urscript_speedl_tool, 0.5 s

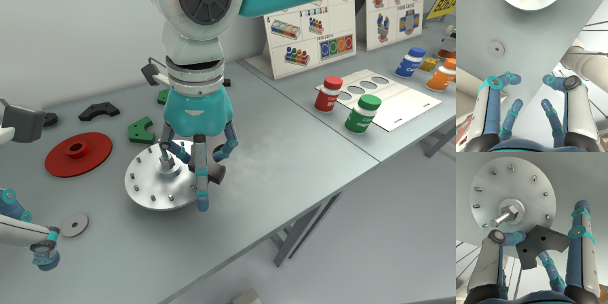R -41 239 212, -5 100 1, 99 5 11, 30, tips 0 -22 121, 84 0 118, 0 21 121, -84 0 118. L -198 202 46, 0 100 0, 97 0 25, 50, tips 0 31 123, 32 0 123, 0 -32 123, -31 0 123. Base. Head -29 47. Camera 331, 0 73 68, 100 0 0

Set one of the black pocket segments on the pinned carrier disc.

speedl(in_tool([0.000, 0.002, 0.037, 0.00, 0.00, 0.00]), a=5) # right
rq_move(224) # right
set_thumb([0.000, 0.000, 0.000]) # right
set_index([0.000, 0.000, 0.000]) # right
set_middle([0.000, 0.000, 0.000]) # right
set_ring([0.000, 0.000, 0.000]) # right
speedl(in_tool([0.000, 0.000, 0.000, 0.00, 0.00, 0.00]), a=5) # left
rq_move(154) # left
set_thumb([0.000, 0.000, 0.000]) # left
set_index([0.000, 0.000, 0.000]) # left
set_middle([0.000, 0.000, 0.000]) # left
set_ring([0.000, 0.000, 0.000]) # left
set_base([0.000, 0.000, 0.000])
set_head([0.00, 0.00])
